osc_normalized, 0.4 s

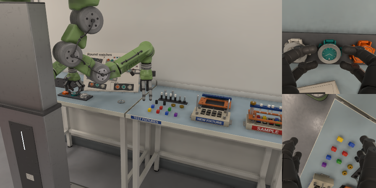R 372 -367 135, 0 0 -100, 89 46 0, 126, tips 18 -74 147, 18 74 147, -18 74 147, -18 -74 147. L 448 196 31, 0 -1 -100, 0 100 -1, 46, tips 19 31 131, 18 -31 131, -18 -31 131, -18 31 131. Base. Camera -806 -816 612, 87 35 -36, 38 -92 1

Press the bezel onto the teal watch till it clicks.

[0.000, 0.000, 0.000, 0.000, 0.000, 0.000, -1.00, 0.000, 0.000, 0.000, 0.000, 0.000, 0.000, 0.000, 0.000, 0.000, 0.000, 0.000, 0.000, -0.001, 0.001, 0.006, 0.006, 0.013, -0.001, 0.31, 0.000, -0.006, 0.000, 0.000, 0.019, -0.001, 0.000, 0.019, 0.000, 0.000, -0.020, 0.000, 0.000, 0.000, 0.000]
